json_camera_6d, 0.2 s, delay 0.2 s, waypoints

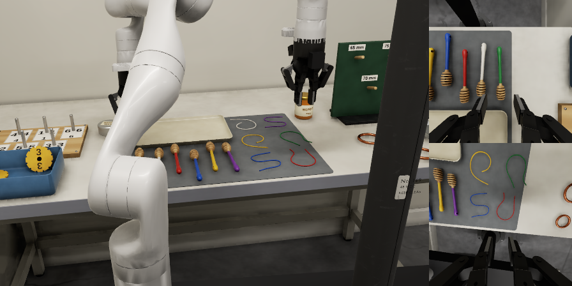R 230 -120 1073, 2 91 42, 97 -12 23, 27. L -213 -57 1156, 5 98 20, -99 8 -13, 46. Camera 1348, -1 -91 -42
{"right": {"position": [0.230, -0.120, 1.073], "rotation": [-0.255, -0.399, 0.881, 0.967, -0.120, 0.226], "gripper": 0.027}, "left": {"position": [-0.213, -0.057, 1.156], "rotation": [0.146, 0.193, -0.970, -0.988, 0.079, -0.133], "gripper": 0.046}}

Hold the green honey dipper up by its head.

{"right": {"position": [0.220, -0.118, 1.162], "rotation": [-0.330, -0.396, 0.857, 0.944, -0.149, 0.295], "gripper": 0.018}, "left": {"position": [-0.214, -0.028, 1.183], "rotation": [0.169, 0.078, -0.983, -0.983, 0.092, -0.162], "gripper": 0.036}}
